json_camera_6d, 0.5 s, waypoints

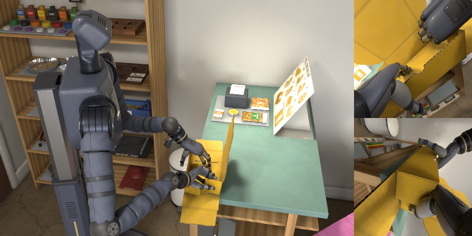R 141 278 1552, 86 46 21, 8 -54 84, 0, tips 12 38 124, 22 50 126, 4 50 123, -12 50 120, -28 49 109. L 79 213 1702, 6 84 53, -96 -10 27, 96, tips 15 12 123, 21 -106 124, 4 -106 125, -13 -106 122, -28 -103 103. Base. Camera 1951, -2 -84 -54
{"right": {"position": [0.141, 0.278, 1.552], "rotation": [-0.497, 0.705, 0.505, 0.080, -0.543, 0.836], "gripper": 0.000, "thumb": [0.012, 0.038, 0.124], "index": [0.022, 0.050, 0.126], "middle": [0.004, 0.050, 0.123], "ring": [-0.012, 0.050, 0.120], "little": [-0.028, 0.049, 0.109]}, "left": {"position": [0.079, 0.213, 1.702], "rotation": [-0.282, 0.526, -0.802, -0.957, -0.100, 0.272], "gripper": 0.096, "thumb": [0.015, 0.012, 0.123], "index": [0.021, -0.106, 0.124], "middle": [0.004, -0.106, 0.125], "ring": [-0.013, -0.106, 0.122], "little": [-0.028, -0.103, 0.103]}, "base": [0.000, 0.000, 0.000]}

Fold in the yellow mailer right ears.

{"right": {"position": [0.159, 0.291, 1.557], "rotation": [-0.479, 0.733, 0.483, 0.025, -0.539, 0.842], "gripper": 0.001, "thumb": [0.020, 0.076, 0.103], "index": [0.018, 0.026, 0.114], "middle": [0.005, 0.043, 0.120], "ring": [-0.012, 0.048, 0.119], "little": [-0.026, 0.047, 0.109]}, "left": {"position": [0.079, 0.222, 1.708], "rotation": [-0.287, 0.522, -0.803, -0.958, -0.138, 0.253], "gripper": 0.088, "thumb": [0.015, 0.011, 0.123], "index": [0.021, -0.107, 0.124], "middle": [0.006, -0.098, 0.127], "ring": [-0.012, -0.107, 0.122], "little": [-0.028, -0.105, 0.102]}, "base": [0.000, 0.000, 0.000]}
